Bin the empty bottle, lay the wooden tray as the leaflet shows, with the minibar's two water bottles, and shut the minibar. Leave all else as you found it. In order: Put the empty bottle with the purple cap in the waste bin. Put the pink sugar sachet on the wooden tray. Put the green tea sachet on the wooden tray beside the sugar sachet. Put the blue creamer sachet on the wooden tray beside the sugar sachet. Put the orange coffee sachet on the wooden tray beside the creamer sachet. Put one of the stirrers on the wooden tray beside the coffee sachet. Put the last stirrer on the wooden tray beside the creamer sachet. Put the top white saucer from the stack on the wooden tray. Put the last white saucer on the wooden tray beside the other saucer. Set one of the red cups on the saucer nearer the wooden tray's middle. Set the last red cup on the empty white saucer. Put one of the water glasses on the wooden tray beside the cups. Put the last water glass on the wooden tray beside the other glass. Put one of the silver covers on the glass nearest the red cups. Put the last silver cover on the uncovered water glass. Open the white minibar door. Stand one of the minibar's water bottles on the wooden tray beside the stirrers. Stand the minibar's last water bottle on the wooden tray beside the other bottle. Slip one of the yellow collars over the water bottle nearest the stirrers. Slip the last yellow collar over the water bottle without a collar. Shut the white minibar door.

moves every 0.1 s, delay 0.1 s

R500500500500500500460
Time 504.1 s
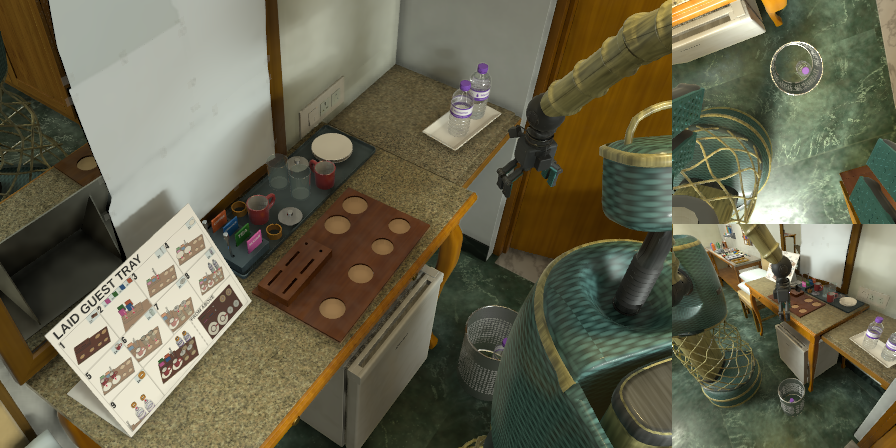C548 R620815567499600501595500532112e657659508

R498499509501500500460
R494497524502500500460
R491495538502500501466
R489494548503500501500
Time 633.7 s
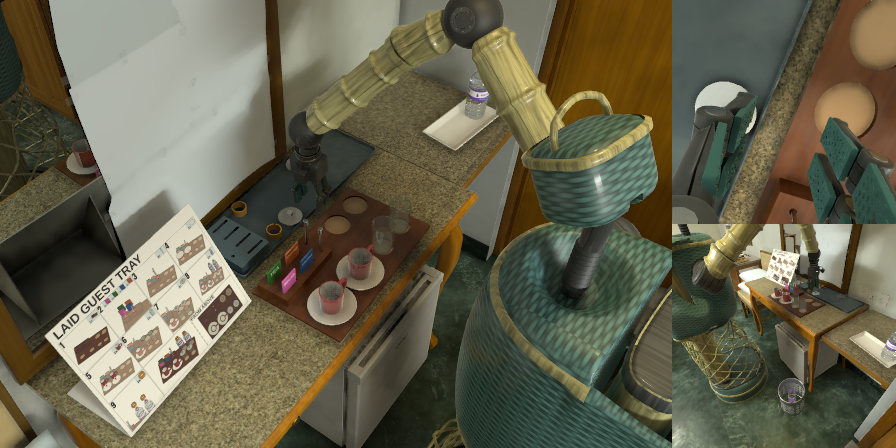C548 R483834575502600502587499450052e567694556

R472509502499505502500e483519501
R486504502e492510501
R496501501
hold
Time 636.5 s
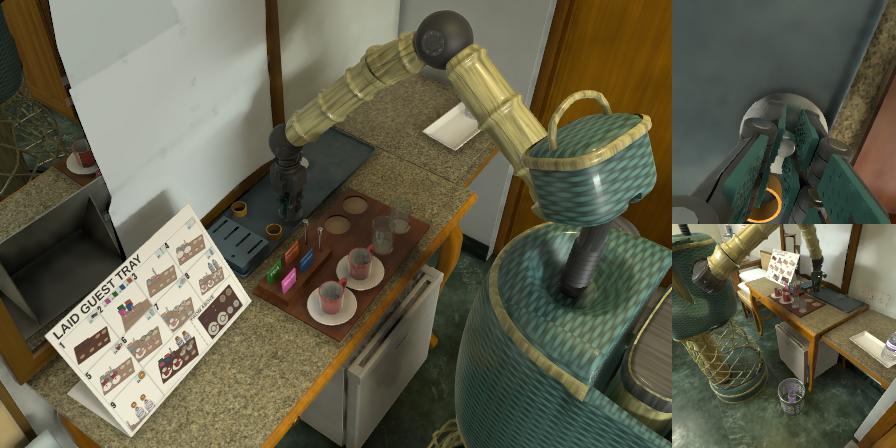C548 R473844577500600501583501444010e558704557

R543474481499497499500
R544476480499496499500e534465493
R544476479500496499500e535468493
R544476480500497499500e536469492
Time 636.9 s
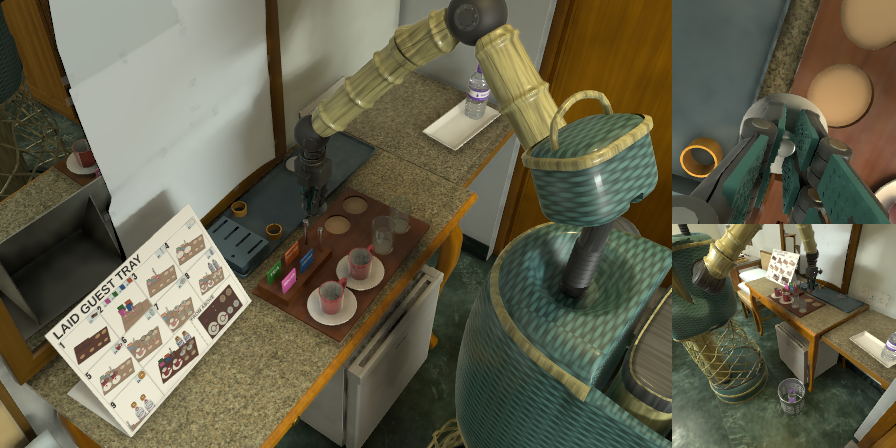C548 R490833569500600500586501449010e572688555

R545478480499497499500
R545480480499496499500
R546483479500496499500e536475489
R545486479500496499500
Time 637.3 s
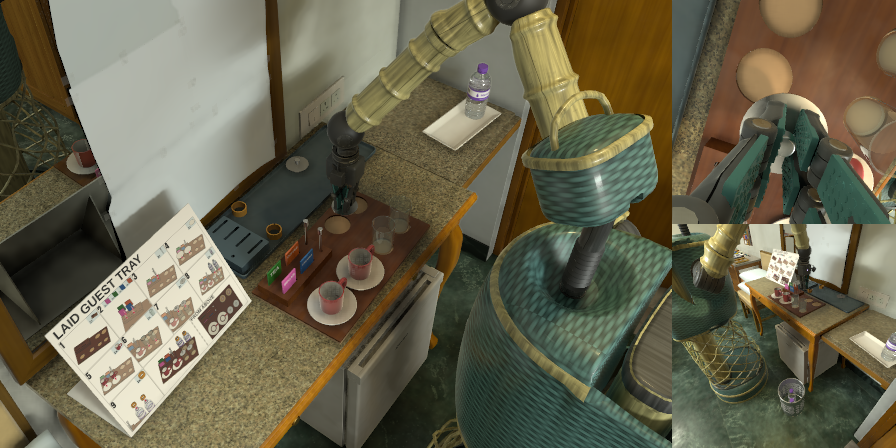C548 R510823561499600500589501453010e588675550

R537491484
R526495489499498499500
R513499494
R504500498
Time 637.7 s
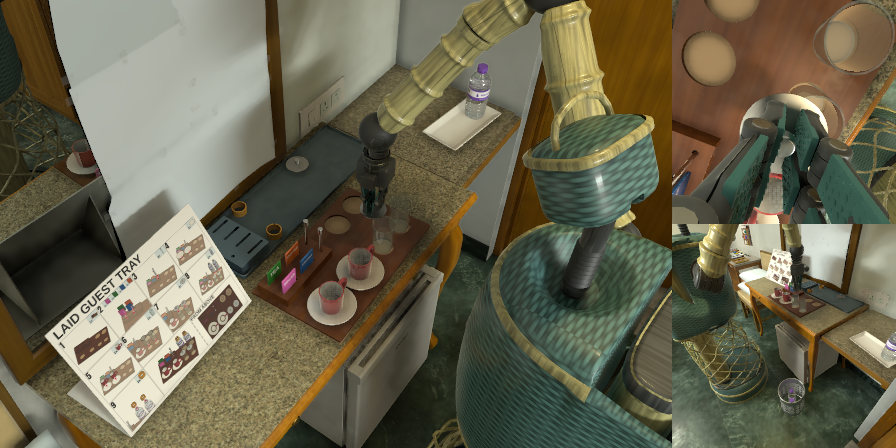C548 R526819554500600500591501458010e600667546

hold
hold
R507509496
R514517493e494502500
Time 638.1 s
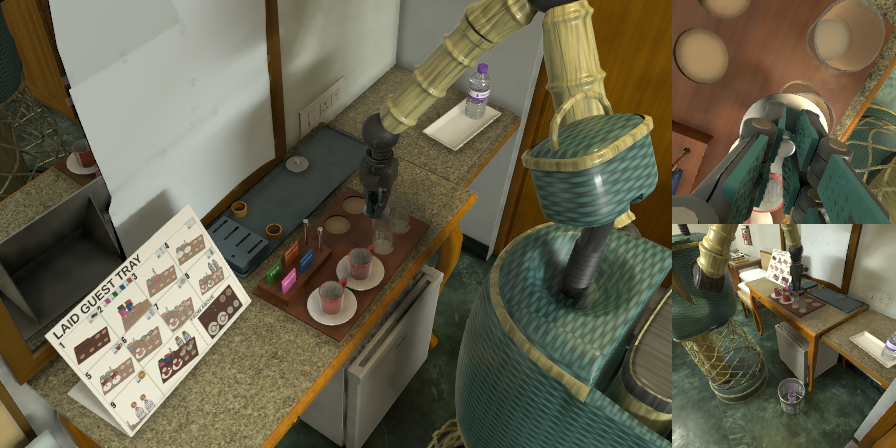C548 R528819553500600500591500458010e601667546

R511517494e493503501
R506513497e492503501
R503511499e491503501
R501510499500500500522e491504501
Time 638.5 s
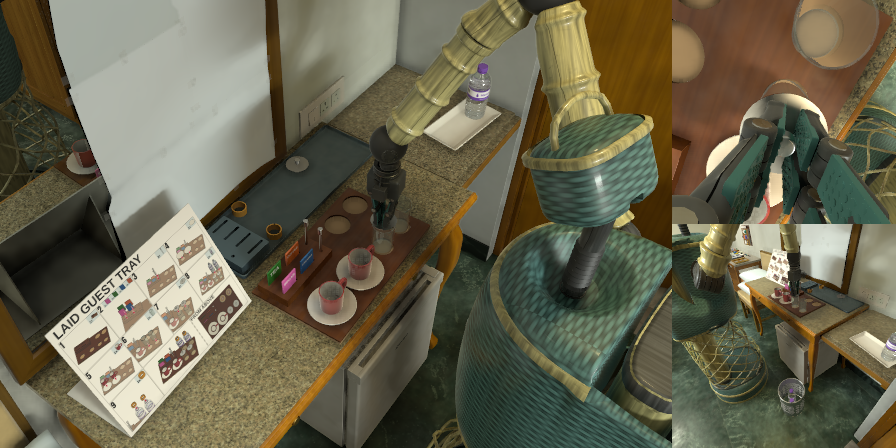C548 R532826551500600500591500458010e598668546

R500506499e495502500
Re498501500
R500499500
hold
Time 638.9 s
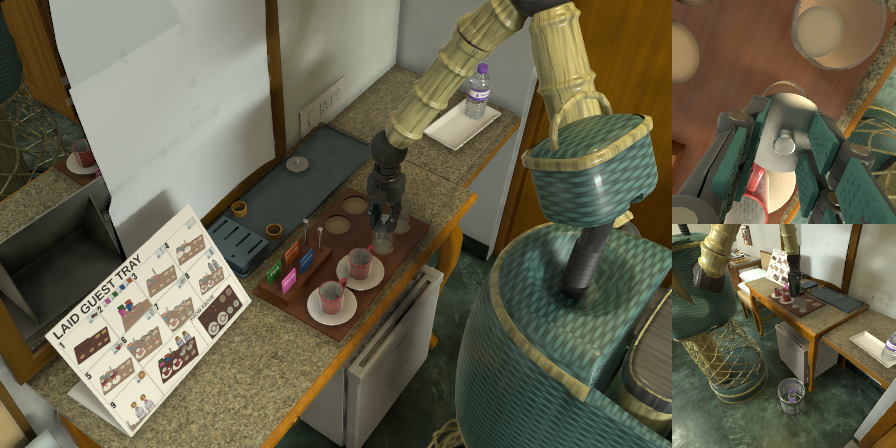C548 R532828551500600500591500458032e595669546

hold
R500486500
R498473502500499500519e524490497
R491476513501493500500e521499507
R482489525502486500500e510510518
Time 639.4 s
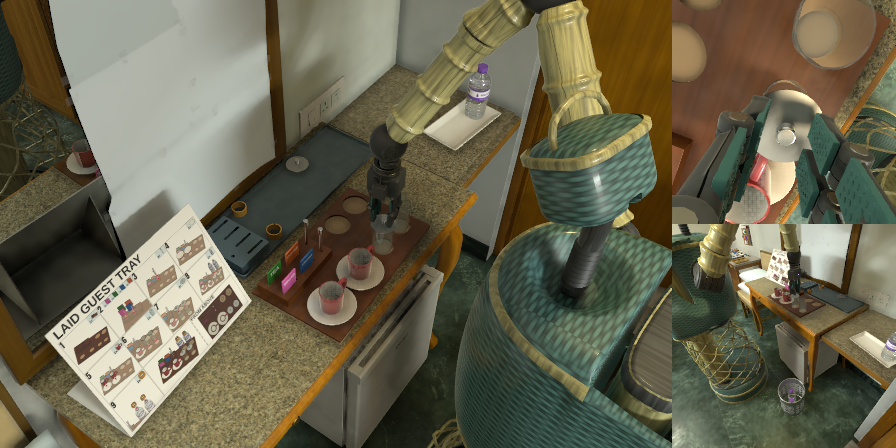C548 R532823552500600500591500458034e600667546

R475499533502483500500e502517524
R474504535502483501500e498521525
R475505533502482501500e496522525
R475507534502482501500e494523524
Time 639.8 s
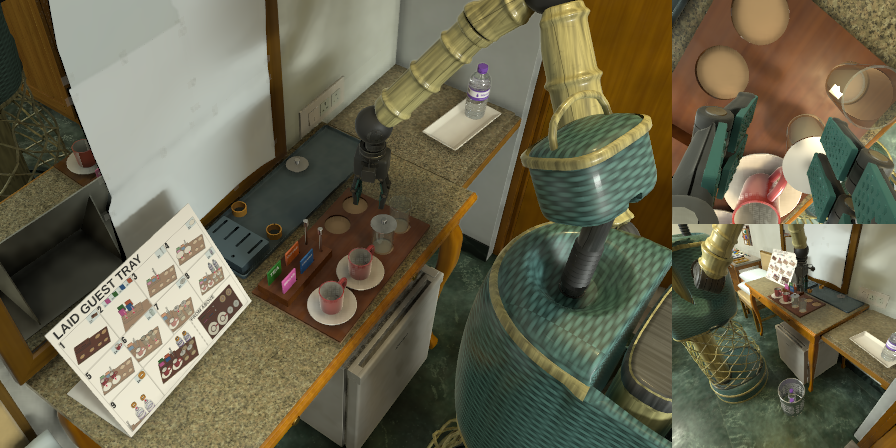C548 R522820565499600503598501480051e603673555

R475510534502483501500e493524522
R475511534502482501500e493525522
R476510533503482501500e493525521
R476509532503483501500
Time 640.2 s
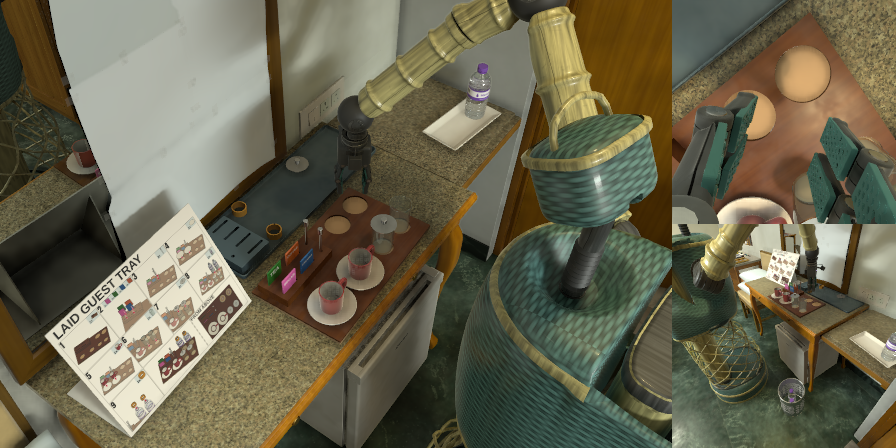C548 R511824580497600505600502508051e600685566

R476510533502482501500
R476510532502482502500
R476510532503483502500e493527517
R476510532503483501500e492529517
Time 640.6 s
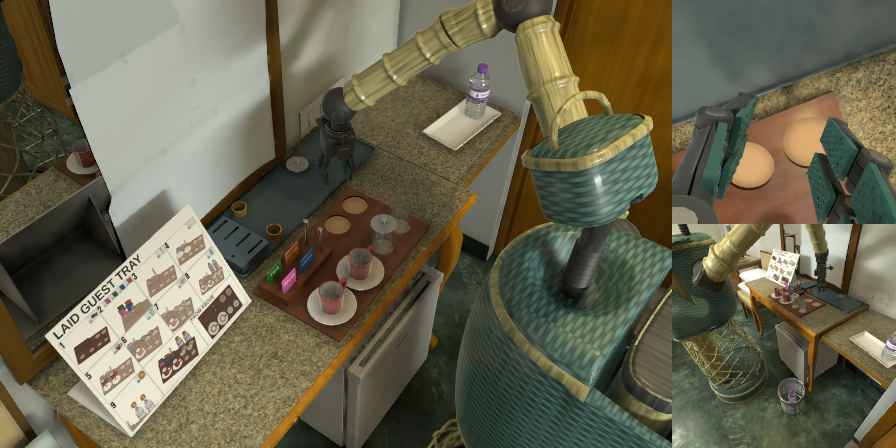C548 R501828594495600507594503535051e596696574

R476510532502482501500
R475510532502482501500
R475510532503482502500
R474510532503482502500e490531512
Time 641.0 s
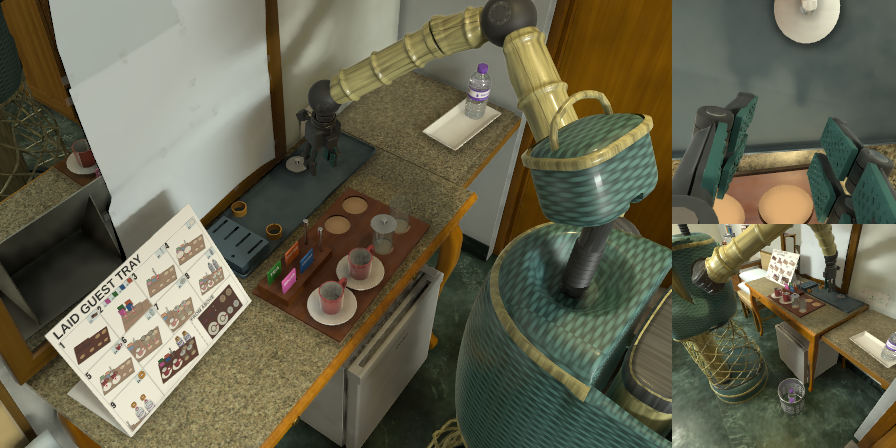C548 R490833609492599508581502558051e592710581

R475510533503483501500e489534512
R477510532502484501500e487531509
R481507525502487501500e489523505
R486504517502490501500
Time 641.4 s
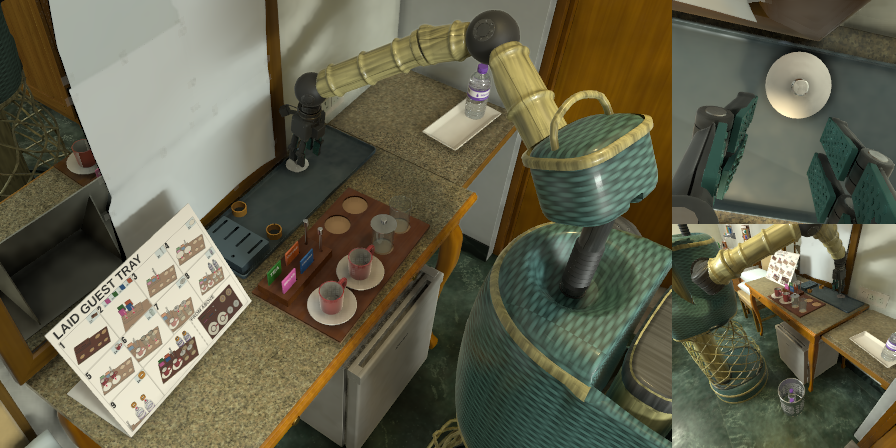C548 R480837624489599508563501578051e587724586

R492501508
R497500502501499501500
hold
hold
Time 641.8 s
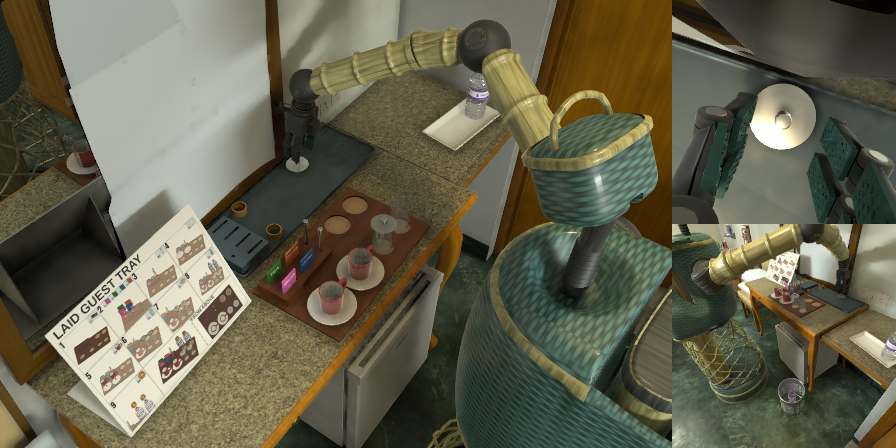C548 R476839629488599509556500583051e584729587

hold
hold
R498509501500500500481
R495517503
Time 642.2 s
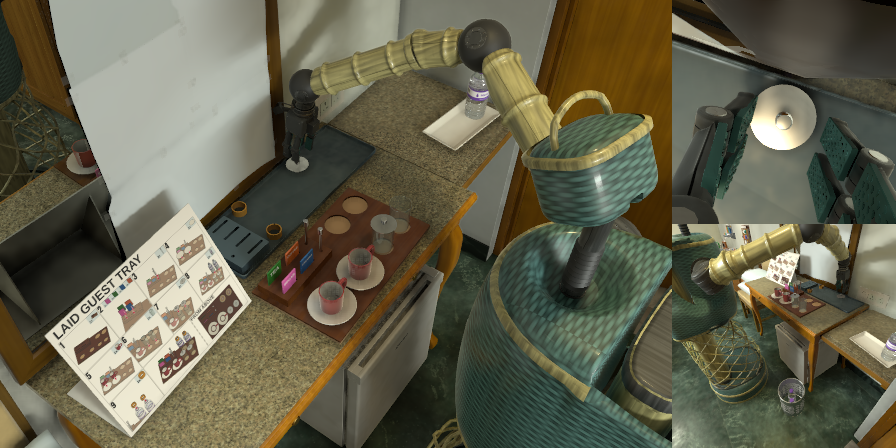C548 R475839629487599509556500583051e584728587

R495521503
R497519501
R499515500
R500513499
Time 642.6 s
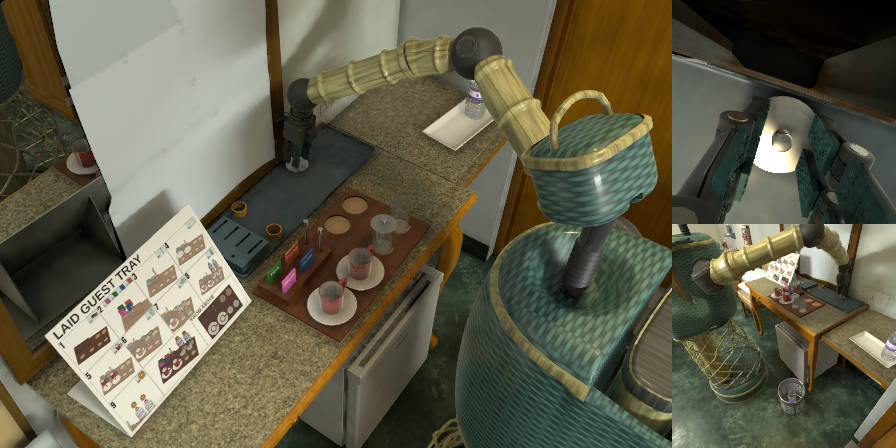C548 R474847630487599509556500583032e580734587

R500508499
hold
R500503499500500500490
R500503499500500500490
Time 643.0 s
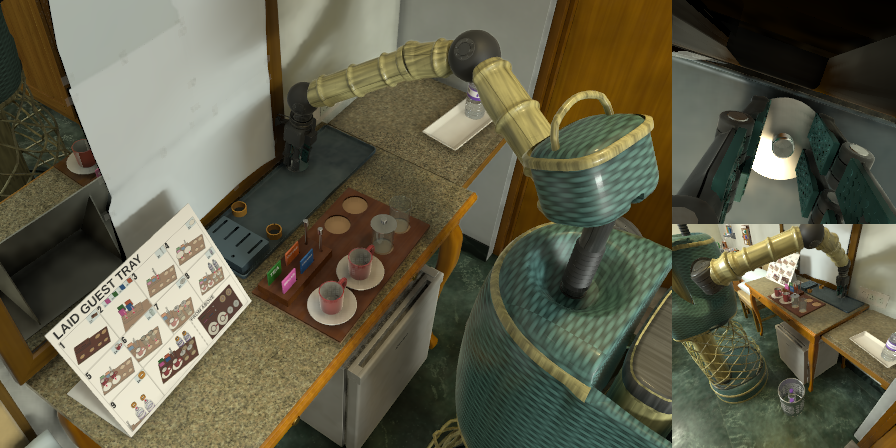C548 R474849630487599509556500583032e579735587

R501503500500500500490
R501503500500500500490
R501503500500500500490
R500503500500500500493
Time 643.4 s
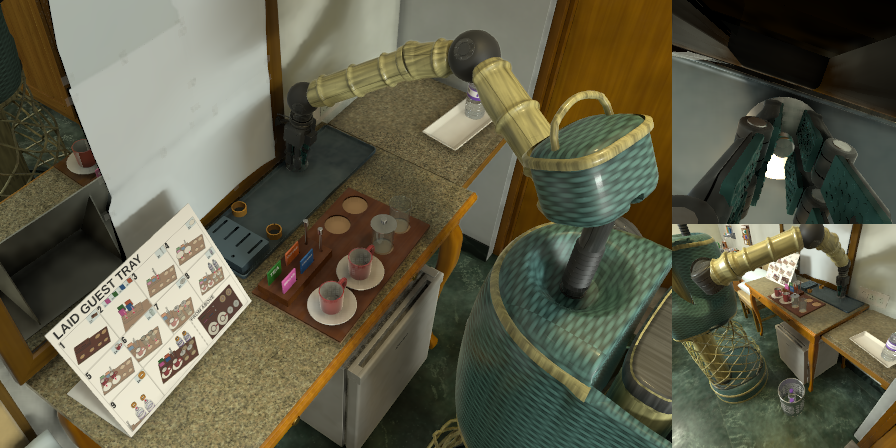C548 R474849629487599509556500583014e579735587

hold
hold
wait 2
R503489498500501500500e508493501
R508477493500504500500e514480499
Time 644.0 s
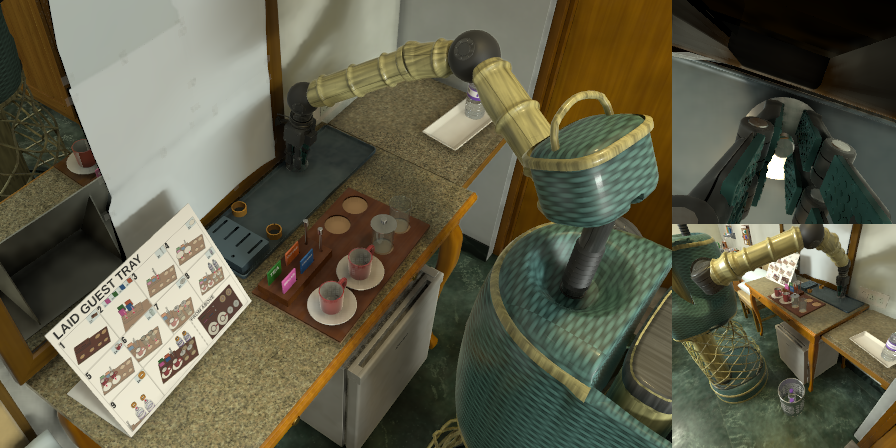C548 R474849629487599509556500583014e579735587

R519472483501509500500e519467496
R529476473500514500500
R533481470500517500500
R535484470499518499500
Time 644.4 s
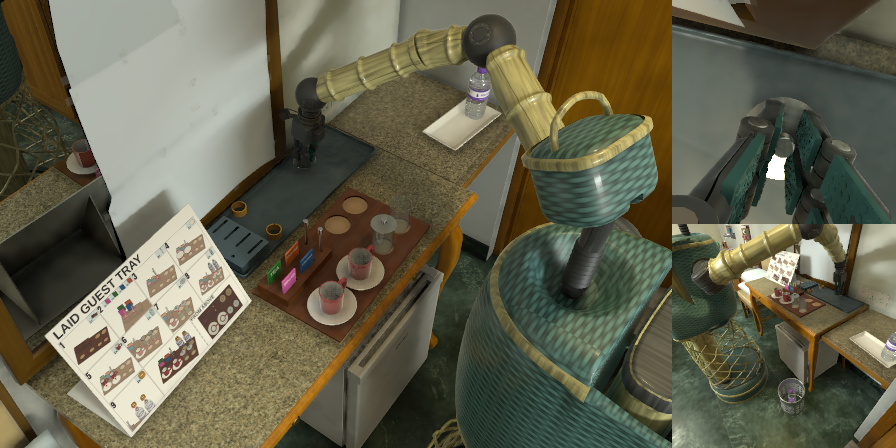C548 R482840623488599511566500575014e588723586

R535485470499518499500e518462487
R534485470500517499500e517465486
R534485469500517499500e515465484
R534485469499518499500e513465481
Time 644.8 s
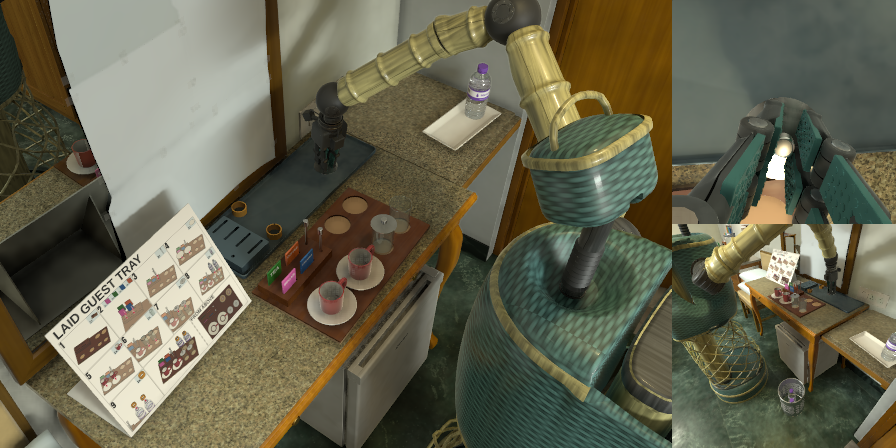C548 R497834610490599514584500555014e596705580

R534485470499518499500e512466479
R535486470500518499500e512467478
R535485469500518499500e511467476
R534485469500518499500e510468475
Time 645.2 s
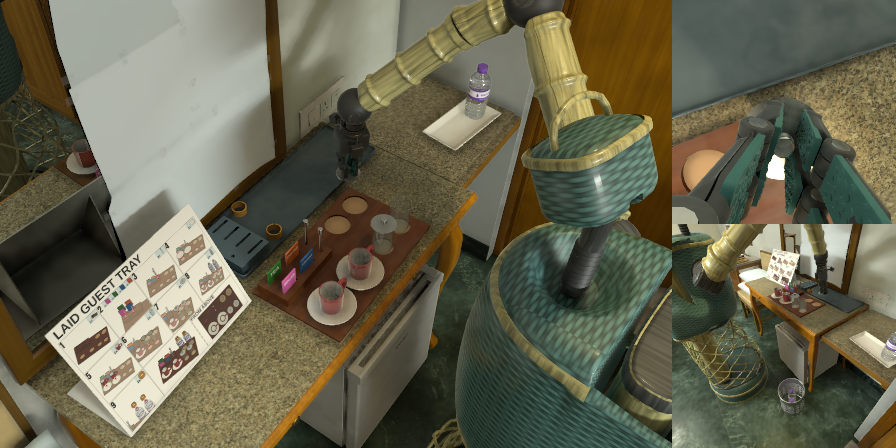C548 R512827596494599516595501530014e602689571

R534486469500518499500
R534488469499517499500
R534489470499517499500e510474474
R533491471500517499500e509477474
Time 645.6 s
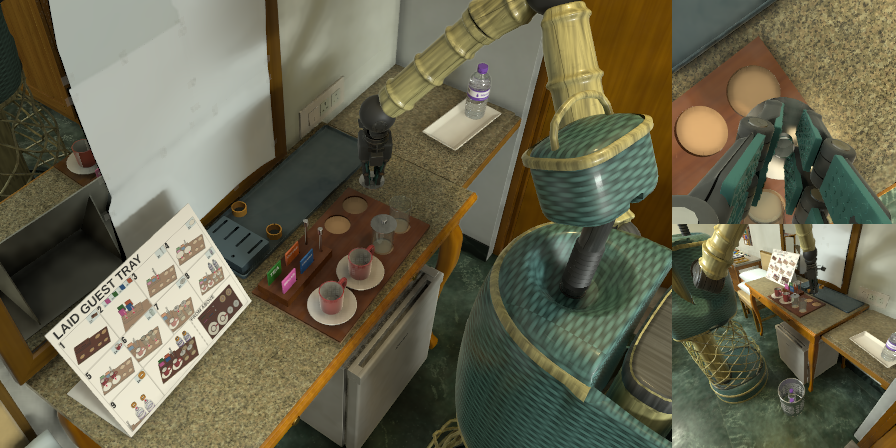C548 R527822583498599516600501504014e606675559

R527493477500514499500e506482478
R517496483499509499500
R508498492499505499500
R503500498
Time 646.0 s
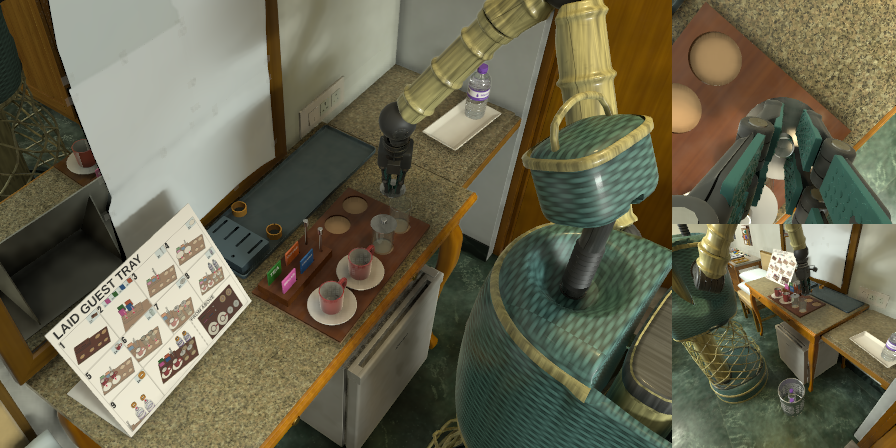C548 R539819573502599516599500484014e609667549

hold
hold
R505508494
R510517490
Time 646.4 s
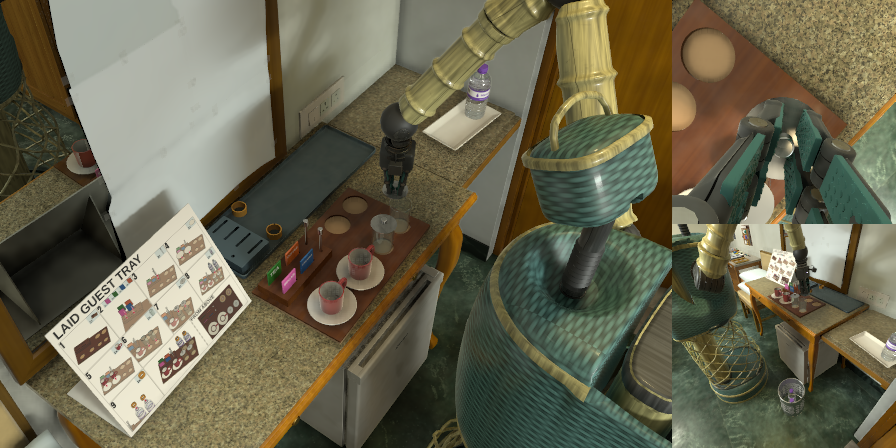C548 R540819572503599515598500483014e609667549

R509518491
R505513495e489502500
R503510497e491503502
R501510499500500500518e491504501
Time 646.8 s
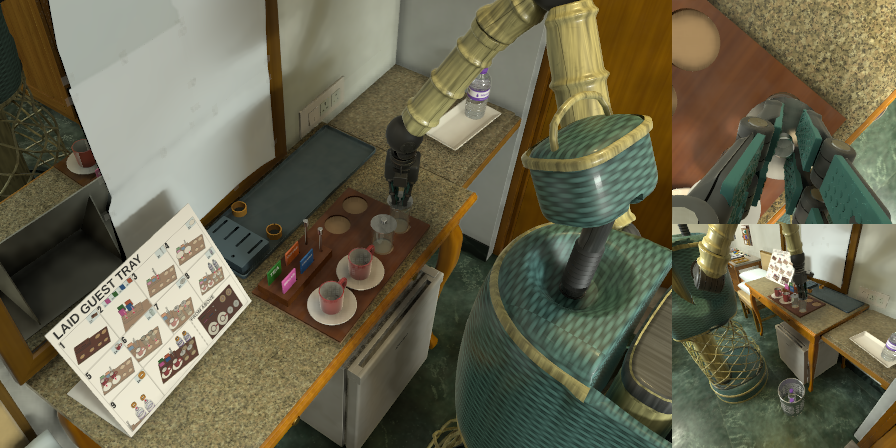C548 R543826569503599515599500483014e604667547

Re494503501
hold
hold
R500502500
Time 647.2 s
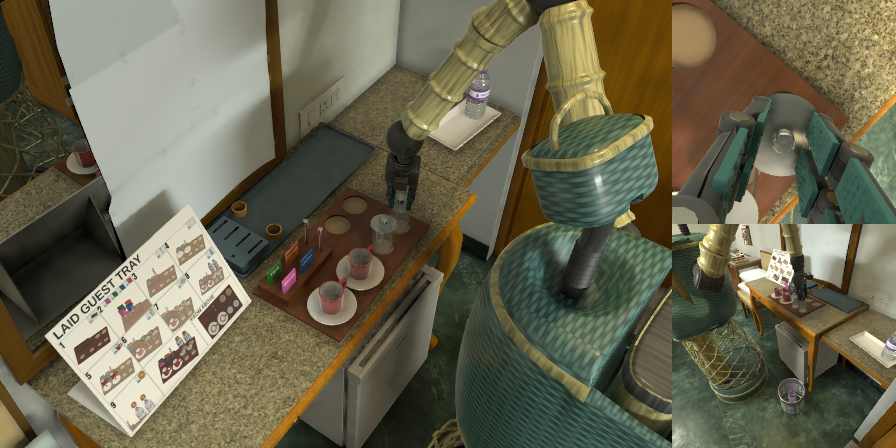C548 R543828569503599515599500483031e601668548

hold
hold
R500488501
R500476501e524491495
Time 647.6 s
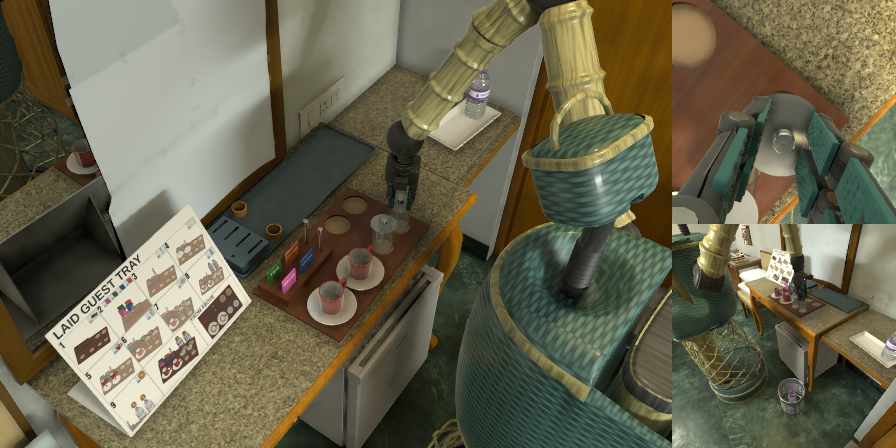C548 R544828569503599515599500483032e602668548

R500472499e527491495
R500477499e521492496
R499487500e512495498
hold
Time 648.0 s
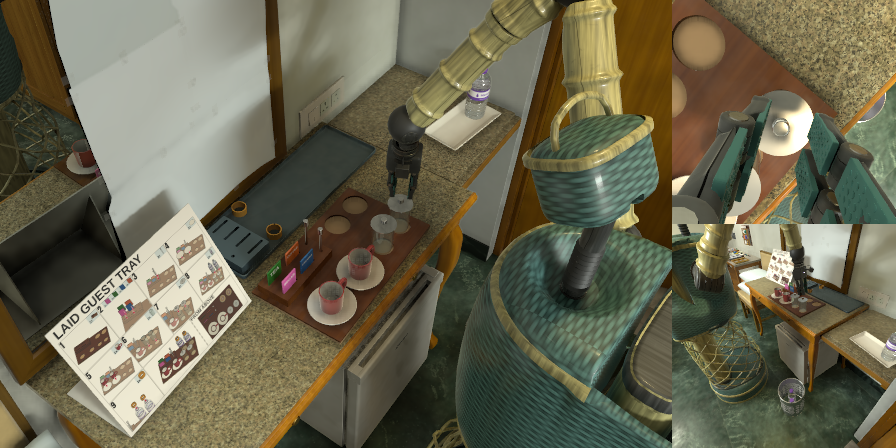C548 R543817569503599515599500483032e612664546

hold
hold
B500500499
B498500493
B494500480
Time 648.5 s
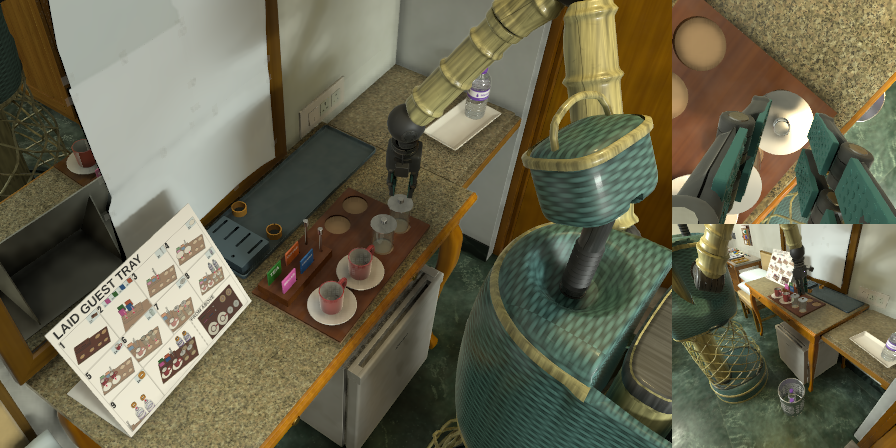C548 R543817569503599515598500483032e613664546

R502499500 B489500466
B484501454
R502499499 B481501444
B479501436
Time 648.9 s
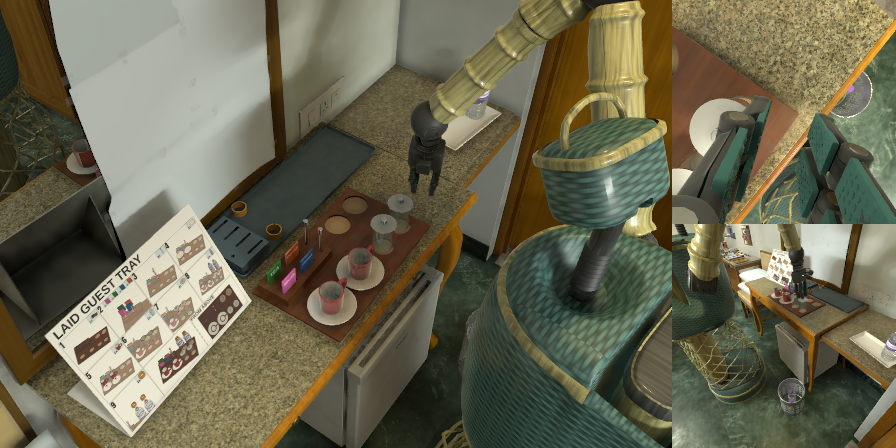C548 R562817572505599515596499473032e628664542

R501499500 B477501431
B475502427
R501499499 B475502427
B477502433
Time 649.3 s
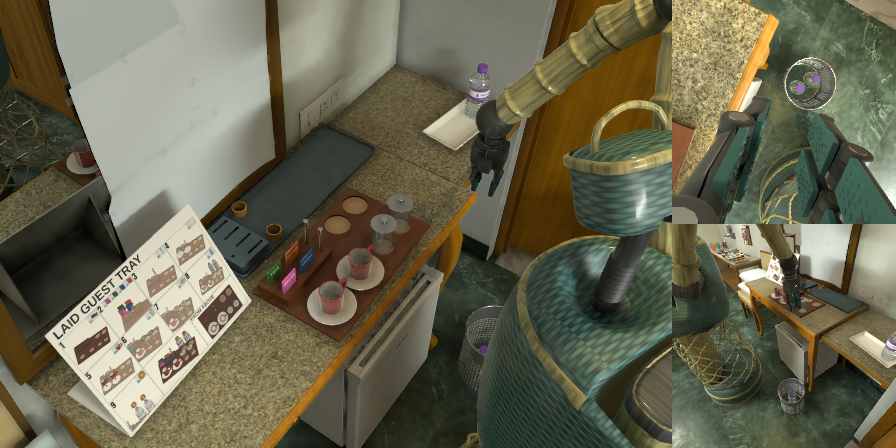C548 R602817571508599514589500454032e661664528

B479501439
B481501447
R499500500 B485501456
R499500500 B490501468
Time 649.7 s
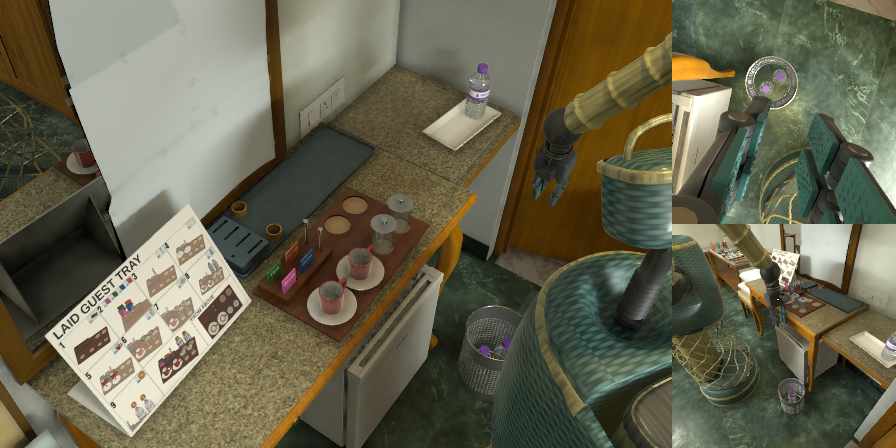C548 R638817563510599512578500438032e687664510

R497500501 B494500483
hold
R498500500
R499500500
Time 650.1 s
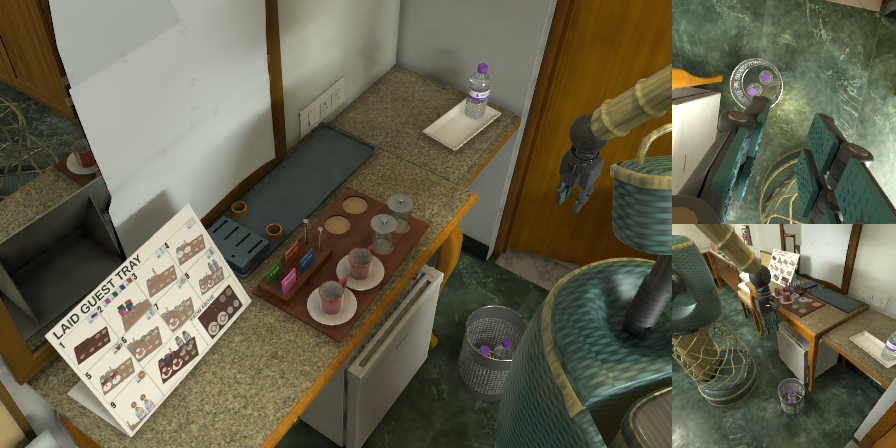C548 R648817559511599512574500433032e695664503

hold
hold
hold
Re487495496
Re472490492
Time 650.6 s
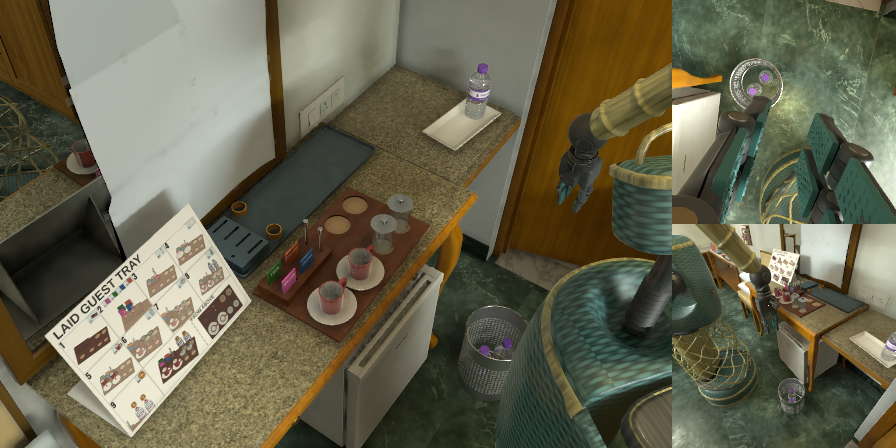C548 R648817559511599511574500433032e694664503

Re467489491
Re468491491
Re469492492
Re471494492
